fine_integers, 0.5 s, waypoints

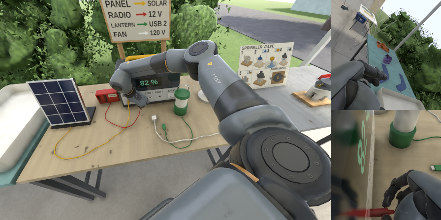R 646 -188 53, 55 1 -84, -63 -65 -42, 3, tips 16 32 107, 25 58 108, 6 44 70, -13 41 62. L 268 518 418, 90 -36 -25, -33 -93 15, 96, tips 17 13 122, 29 -106 123, 6 -107 125, -18 -107 121. Base. Head -32 46. Camera 118 -42 539, 59 -36 -72, -53 -85 0
64609,-18765,5287,-25373,11673,-7465,306,1613,3158,10741,2500,5846,10834,560,4382,6984,-1325,4085,6228,26776,51822,41828,22397,-2556,16793,9600,1683,1261,12196,2906,-10595,12350,560,-10687,12460,-1799,-10704,12098,0,0,0,-5557,8077

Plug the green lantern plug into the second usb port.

64579,-18802,5278,-25371,11667,-7477,926,1788,2860,10737,2522,6479,10844,560,4309,7458,-1328,4060,6651,26770,51792,41844,22398,-2561,16795,9600,1683,1261,12197,2905,-10594,12350,560,-10686,12460,-1799,-10704,12098,21,0,3,-5553,8076
